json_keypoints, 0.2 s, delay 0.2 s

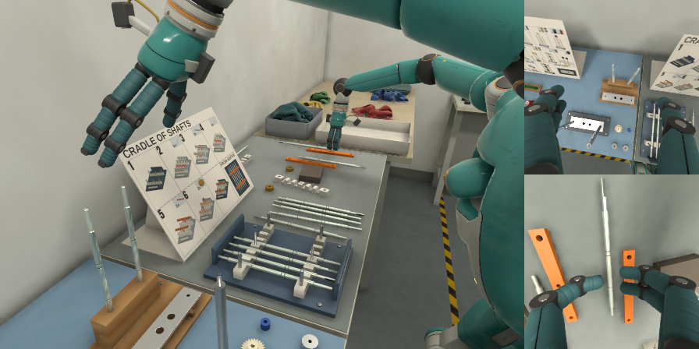R 516 -531 59, 1 16 -99, 2 99 16, 20, tips 0 -19 129, 12 18 130, -12 18 130. L 613 406 410, 51 10 -86, 10 -99 -5, 126, tips 0 75 146, 12 -74 146, -12 -74 146. Base. Camera 314 739 554, 33 -84 -43, -93 -37 1
{"right": {"points": [514.1, -550.0, 177.7, 515.1, -550.9, 56.1, 515.9, -511.8, 62.2], "thumb": [0.0, -18.9, 129.4], "index": [11.5, 17.6, 130.5], "middle": [-11.5, 18.0, 130.4]}, "left": {"points": [552.5, 394.2, 512.9, 620.6, 333.1, 406.4, 605.9, 478.2, 413.9], "thumb": [0.0, 75.3, 145.5], "index": [11.5, -73.9, 146.2], "middle": [-11.5, -73.9, 146.4]}, "base": [0.0, 0.0, 0.000]}

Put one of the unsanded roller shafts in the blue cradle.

{"right": {"points": [515.0, -549.2, 168.5, 516.1, -550.4, 46.9, 517.0, -511.2, 53.0], "thumb": [0.0, -18.3, 128.8], "index": [11.5, 17.7, 130.4], "middle": [-11.5, 17.7, 130.3]}, "left": {"points": [552.7, 394.1, 512.6, 620.8, 333.0, 406.0, 606.1, 478.2, 413.6], "thumb": [0.0, 74.7, 145.5], "index": [11.5, -73.8, 146.3], "middle": [-11.5, -73.8, 146.5]}, "base": [0.0, -0.2, 0.000]}
